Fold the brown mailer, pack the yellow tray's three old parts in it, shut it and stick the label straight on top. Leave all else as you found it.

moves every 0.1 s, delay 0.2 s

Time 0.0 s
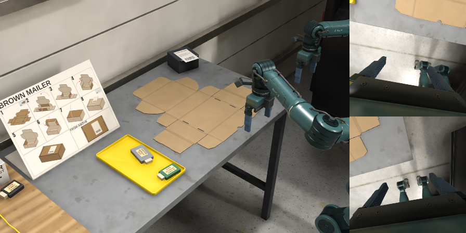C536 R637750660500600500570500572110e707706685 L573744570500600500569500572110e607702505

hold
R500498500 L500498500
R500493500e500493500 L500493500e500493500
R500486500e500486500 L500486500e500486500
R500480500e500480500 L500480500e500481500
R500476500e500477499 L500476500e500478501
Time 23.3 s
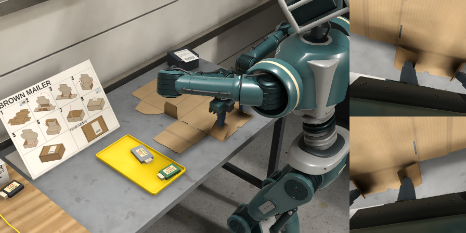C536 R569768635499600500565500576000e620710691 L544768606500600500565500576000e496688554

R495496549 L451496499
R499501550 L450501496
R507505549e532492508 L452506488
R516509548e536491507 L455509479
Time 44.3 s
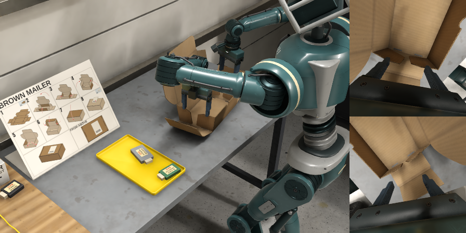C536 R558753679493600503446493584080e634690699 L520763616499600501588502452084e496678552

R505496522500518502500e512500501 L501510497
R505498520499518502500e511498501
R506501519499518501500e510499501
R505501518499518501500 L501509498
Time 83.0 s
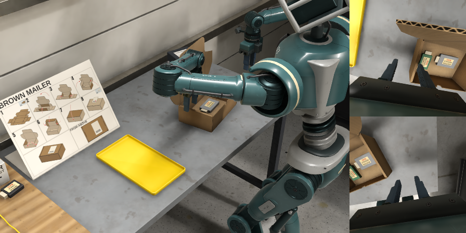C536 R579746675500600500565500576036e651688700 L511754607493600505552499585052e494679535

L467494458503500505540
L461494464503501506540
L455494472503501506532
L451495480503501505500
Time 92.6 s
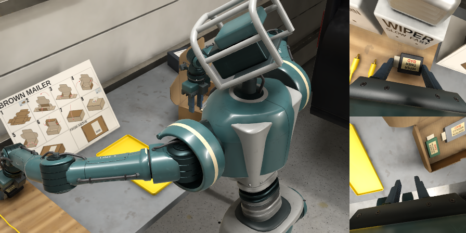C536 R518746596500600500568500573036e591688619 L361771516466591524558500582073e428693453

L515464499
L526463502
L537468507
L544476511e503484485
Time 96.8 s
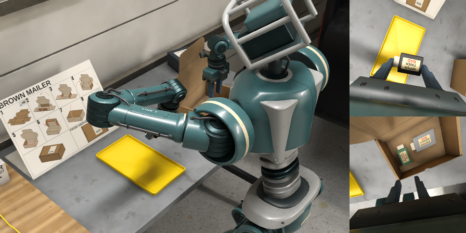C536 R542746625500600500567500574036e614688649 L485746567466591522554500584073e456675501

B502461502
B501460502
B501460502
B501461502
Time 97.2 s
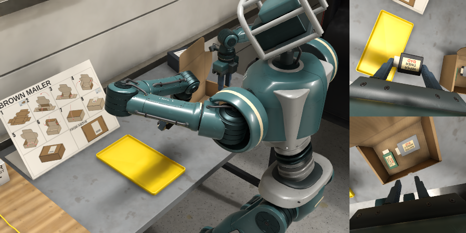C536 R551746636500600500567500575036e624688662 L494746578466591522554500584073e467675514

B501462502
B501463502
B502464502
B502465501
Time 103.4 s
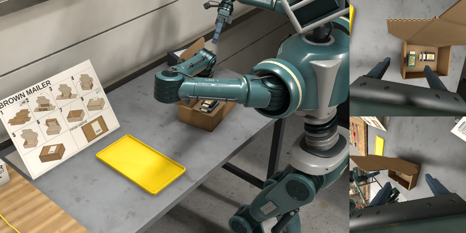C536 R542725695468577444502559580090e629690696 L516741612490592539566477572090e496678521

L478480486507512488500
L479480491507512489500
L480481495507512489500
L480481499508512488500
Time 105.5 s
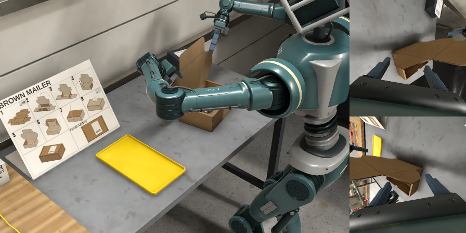C536 R537737686468577444502559580090e627696695 L497737622535576554571440538090e496686520

R499502499 L501502501500500500500
hold
R500500500500500499460 L500500500500500500460
hold
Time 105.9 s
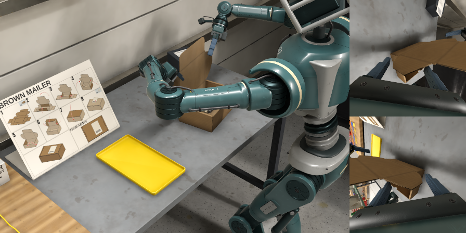C536 R536739685468577444502559580090e627697695 L498739623536576554570440538090e496687521

hold
hold
hold
hold
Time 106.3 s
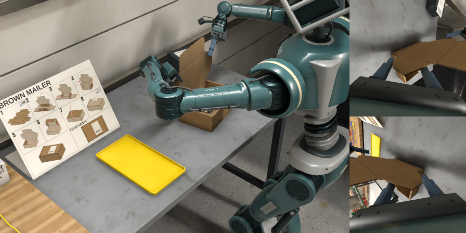C536 R536739685469577444502559581065e626697695 L497739623536576554570440538065e496687521

hold
hold
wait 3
R501500499500504500500 L501499499500496500500
R503500498500509500500 L503500499499491500500
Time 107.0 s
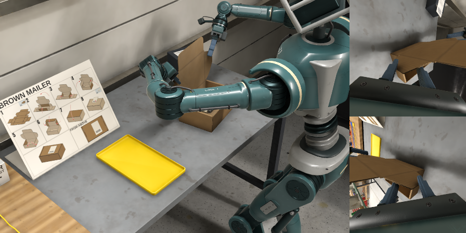C536 R536739685469577444502559581050e626697695 L497739623536576554570440538050e496687521

R504500497500513500500 L504500498499486501500
R505500496500516500500 L505500498499483501500
R505500495500518500500 L506500497499482500500e503489488
R505500495500519500500 L506500498499481500500
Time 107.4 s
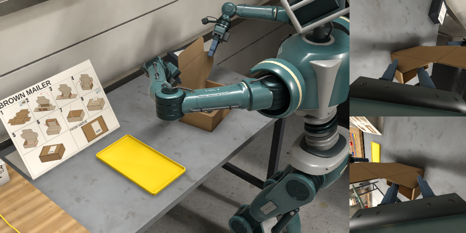C536 R537738684459577451517559579050e634697697 L499739622525577559563441551050e497685517

R504500494500519500500e521491503 L506500498499481500500
R503500494500518499500e518491502 L506500499500481500500
R503500494500518499500 L506500499500481500500
R503500494500519500500 L507501500499481500500
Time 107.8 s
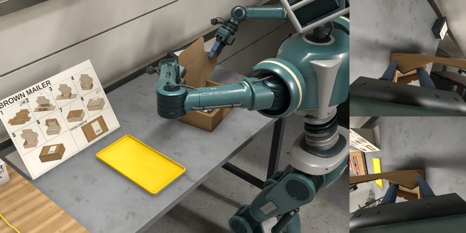C536 R539738682448578465538558572051e644694698 L502739621508578563547442566050e498680513

R502500494500519500500 L507501500499481499500
R502500494500519500500 L507501501499481499500
R501500494500519500500 L506501502500481500500
R501500493499518499500 L506500502500481500500e497498515
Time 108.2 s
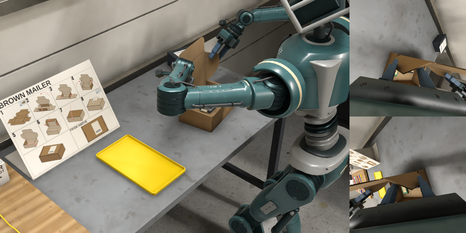C536 R540738679440578484559557558051e648692698 L505739621488578561525443578050e497679515

R500500493499518499500 L506500503500481500500e497497520
R500500493500519500500 L505500503500481500500
R500501493500519500500e491498500 L506500503500481500500
R499501494500519500500 L505500504500481500500
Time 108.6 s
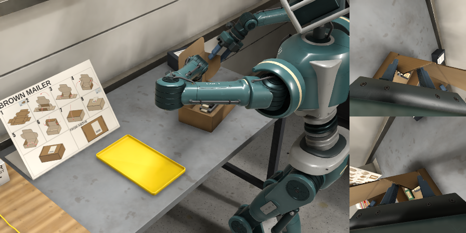C536 R541738676438579499571556542050e647691699 L507739622473578556505443582050e496679523

R498500494500519500500 L505500504500481500500
R498500494500519500500 L505500504500482500500
R498500494500518500500 L505500505500482500500
R498500494500518500500 L505500505500482500500
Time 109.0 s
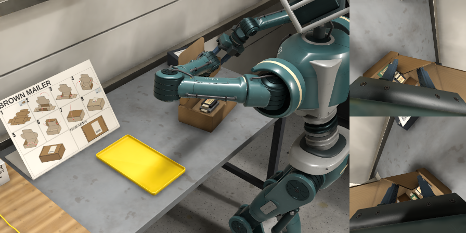C536 R540738674441579516580556522050e641691698 L509738624458578546483444581050e495679535

R498500495499514500500 L504500504500486500500
R498500497499510500500e486498498 L503500503500490500500
R499500499500505500500 L501500501500495499500
hold
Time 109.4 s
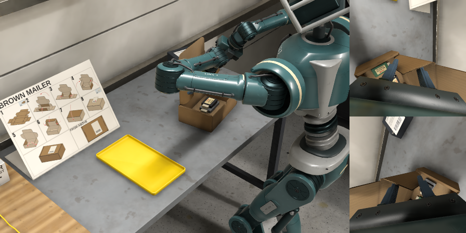C536 R540738672445579528583556504050e633692697 L511738625449578536466444575050e496680546

L500500500500500500500
hold
hold
R500500501500497500540 L499500499500504500540
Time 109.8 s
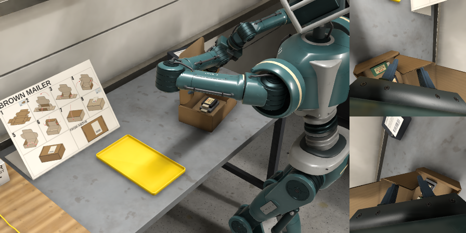C536 R539738672446579529583556504050e633692697 L511738625449579535465444575050e496680547

R501500502500492500540 L498500498500508499540
R502500504499487501540 L497500497501513499540
R502500504499484501536 L496500497501516500535
R502501505499483500500 L496500496501517500500
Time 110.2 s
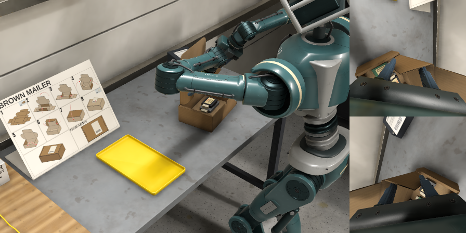C536 R540738673443579523582556512069e637692698 L510738625454579541473444578070e495680541

R501501505500483500500 L496500496501517500500
R501500506500483500500 L495500496500517500500
R501500506499483500500 L495500497500517499500
R501500506499483500500 L494500497500517499500
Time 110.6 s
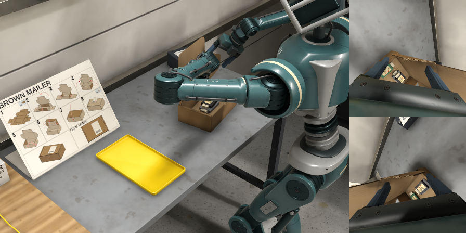C536 R540738675439579507576556532096e645691698 L508738623466578552494443582097e495681528

R500500506500483501500e508495500 L494501497500517499500e503497477
R499500507500483501500 L494500498501517500500e503496480
R501497507500484500500 L495498497501516500500
R510487506500490500500 L499487488500510500500
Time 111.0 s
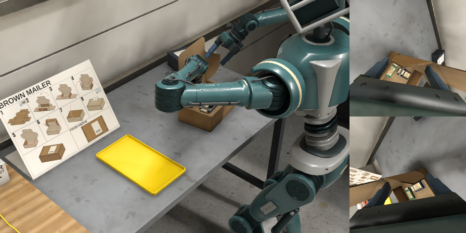C536 R540738677438578491565557550096e648689699 L506738622481578559515443581097e496680519

R520475505500496500500 L503475479
R525468505 L506468475
R524468504500499499500 L505470476499500499474
R513470501503496494500 L499481483495497495500
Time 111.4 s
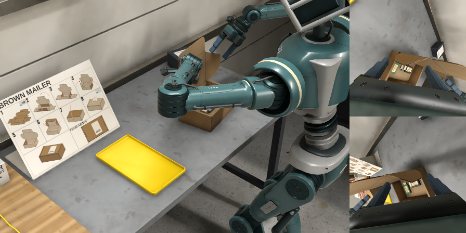C536 R547729680439578485560557555096e656686698 L507729614486578561522442579097e500678508

R502472497505493488500 L494493490490494491500
R495473494506492485500 L490498494487493488500
R493474493507492485460 L490498494487493488500e497490513
R490474492507491485460 L491498494487494488500e497490514
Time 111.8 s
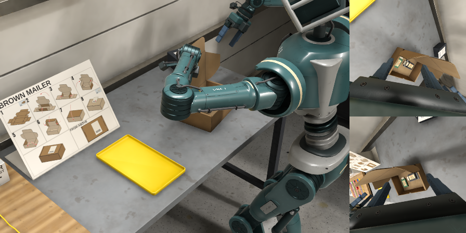C536 R550717679452587485563545564096e651680698 L505724609492586550510450586071e501675507

R485476490507491485460 L491499494488494488500e497493515
R476480487507492485460 L489501495488493488500e497494516
R470483484507492485460e440473480 L487503497488493489500
R464484482506491485460 L483512505489494491500
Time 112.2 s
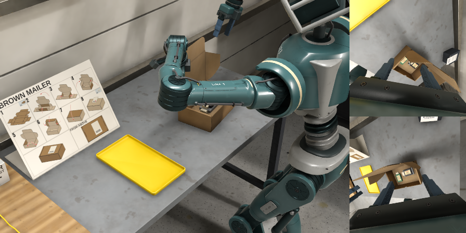C536 R542706674477597491561521577061e631670695 L500724606506595532491469595071e499671513

R461486481506492486460 L480521511491496492500
R459495477506493488460 L482523514495498495500
R461503473505495491461 L486518512
R470509476503497495500 L493510507
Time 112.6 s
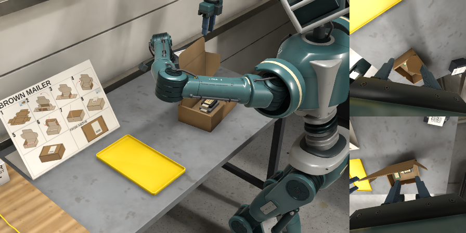C536 R528701666496600498554504584030e603662680 L493731610514597522484480597071e497672524

R481512483
R491509493
R497503498
hold
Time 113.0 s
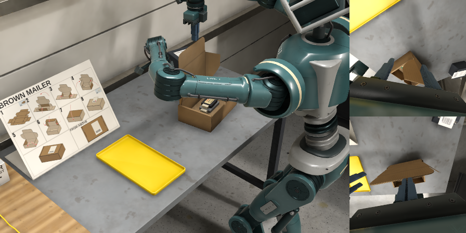C536 R519705658501600500552499585000e592664671 L492734612514597522484480597071e496674526

hold
R500506501
R501511500
R505509497e504500505
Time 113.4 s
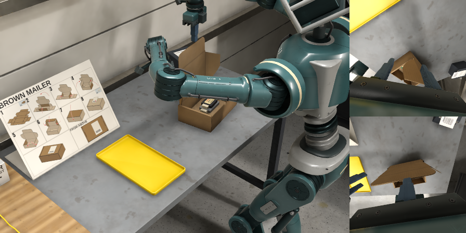C536 R519706658500600500552500585000e592664671 L491734611514597522484480597071e496674526

R510504494
R515504490
R519506488
R520510487
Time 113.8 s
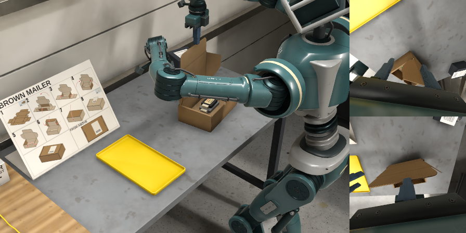C536 R523708655500600501552500585000e595664674 L492733611514596522484480597071e496674526

R519515487
R516521489
R512528491
R508534494
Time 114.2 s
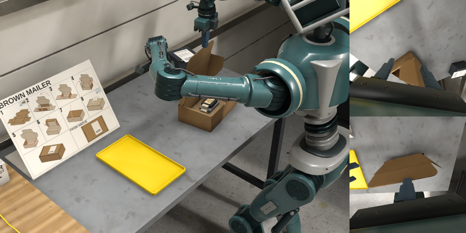C536 R531710650499600501552500585000e601664679 L492733611514597522484480597071e496673526

R505533496e503512506
R503530498e501510504
R499530500
R494530504
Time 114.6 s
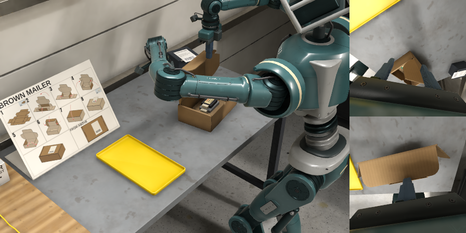C536 R534722648500600501552500585000e602669682 L492733611514597522484480597071e496674526

R491528506
R491522506
R495514504
R507503501
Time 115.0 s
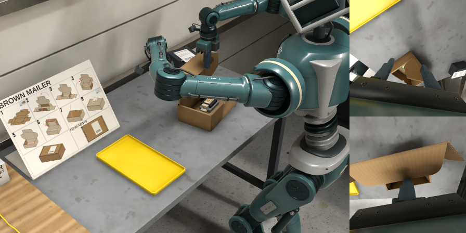C536 R531733650500600500552500585000e600675682 L492733611514597522484480597071e496673526

R521493499
R535486503499503501500
R543483510498506501500e542488522
R543484522497510501500
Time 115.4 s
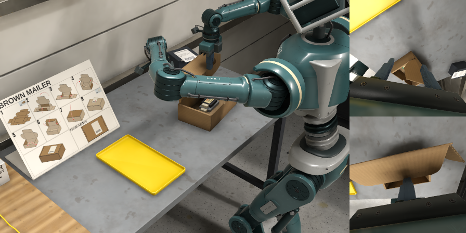C536 R538731651499600500553501585000e606674686 L491733611514596522484480597071e496673526

R537485531495513502540
R531488536494515502540
R525491538494516501540
R517494535494517501540
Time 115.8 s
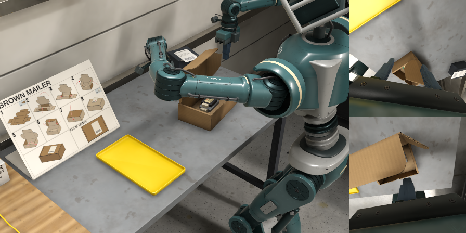C536 R554725663496600494567508574007e627673695 L492733612514596522484480597071e496674526

R509497532494517501540
R503499530493517501540
R499501529493517501536
R495504530494516500500e505503501
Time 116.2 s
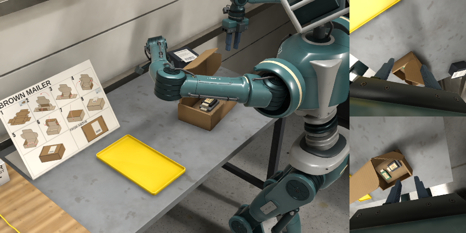C536 R559723677491599486583515553043e638675697 L492733611514596522484480597071e496673526

R489507529494516500500e497503500
R477514527495513501500e482507499
R469521524497509501500e473509497
R470520517499504500500
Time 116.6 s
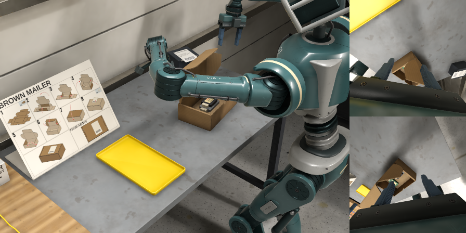C536 R553727690487597479593519531070e636677697 L492734611514597522484480597071e496673526

R478515510500501500500
R488508504
L500500500
hold
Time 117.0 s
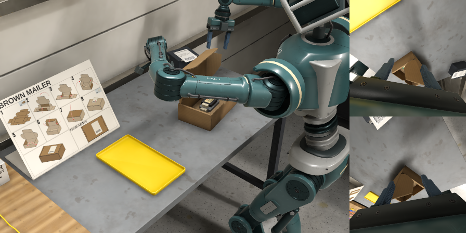C536 R544733695486597478594520528070e627680696 L491733612514597522484480597071e496674526

hold
R496500493 L504500506
R492500485 L509500512
R488500476 L514501519
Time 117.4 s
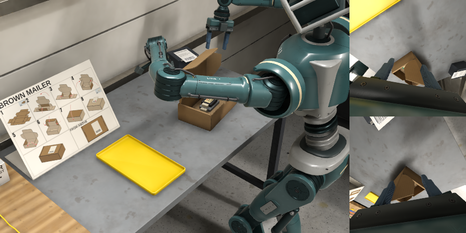C536 R543733694486597478594520528070e626680696 L492733612514597522484480597071e496674526

R485501471 L518501523500501500500
R484501468 L520500525e501494525
R485502468 L519500524500501500500
R487502468 L520500524
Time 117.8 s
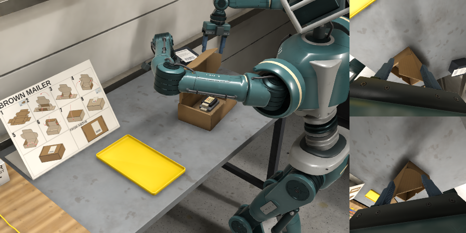C536 R537734680486597479594520528070e621680694 L500734623514597522485480597071e496672535

R489504468500501501500e490498496 L521502523500501500500
R499507476502501504500e503497501 L522503522
R510510485505500508500 L522504519501500501500
R515514489506500510500 L520506509503500504500
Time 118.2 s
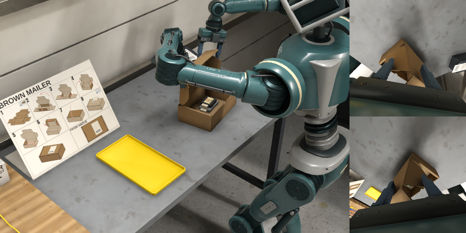C536 R534735669484597480594521527071e618679693 L507735632514597521486481597071e497671546

R515515490507500510500 L518509498506500508500
R513518490507500510500 L515512491508499510500
R512520491507499510497 L513514490508499510500
R512521492506499509500 L512516492507500511500
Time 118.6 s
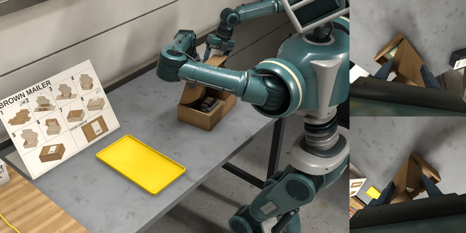C536 R540741665468594490590533530071e628681696 L515738632504596528488473596071e497670545

R510521493504500507496 L511517493507500511500e500497498
R508519495502500504500 L511518494507500509500e500499500
R505515497501500501503 L509519494505500507500
R502509498 L507517496503500504500
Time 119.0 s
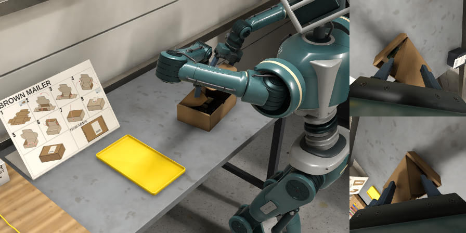C536 R544748662457590496585541533067e635685698 L521745629489592537493462592071e497670544

R500503500500500499500 L505512497
L503507498
hold
L501502500500500499497
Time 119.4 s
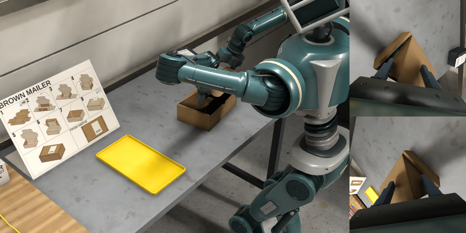C536 R545750662458591496585541533070e635686698 L523750627486591540495459591071e497672545

L500502500499500499496
L500501500499500500509
L500502499
hold
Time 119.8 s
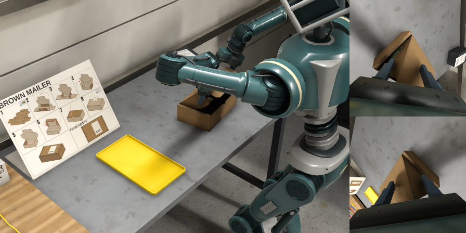C536 R545750662458591496585541533070e634686698 L523750627486591540495459591070e497672545

hold
R503484507500500500510
R507468511500499500500e514483501
R511465503498494499500
R513472491496488498500 L500501499499500499510
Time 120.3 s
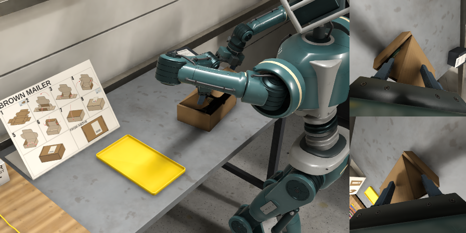C536 R546746664458591496585540533079e637682698 L523750627486591540495459591070e497672545

R513476485495485497500 L501503496498500498500
R512478482495484497460 L501504494498500497500
R511482479496484498460 L502506491497500496500
R510487476496484500460 L502506491497501496500
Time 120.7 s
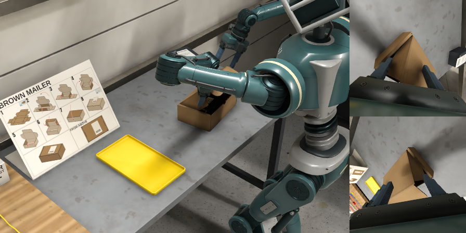C536 R551734660463592484580540545080e642679698 L523751627487591539494460591081e496673544

R508493474496484501460 L501504494
R507499471496485502460 L500503497498500499500
R506503469497485502460
R504507467497485503460e491505500
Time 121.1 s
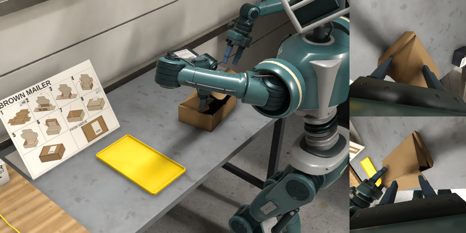C536 R555729650468590471567543560046e641679698 L524752624492592537493462592081e496673542

R500512465497486503467e485505499
R497518465497488503500
R495519473498492502500
R494516484
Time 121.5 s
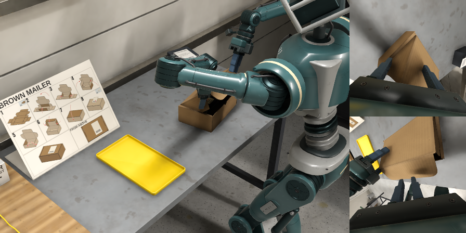C536 R557733635472587461551549571010e635682698 L524752624492593537493462592081e496674542

R495510493
hold
hold
hold
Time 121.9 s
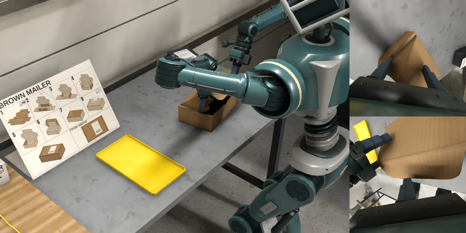C536 R555739629473587458547550573000e631685697 L524752624492593537493463592081e496674542

hold
R500506501
R499514503500499500500
R495521505500498500500
R490523507500498500500
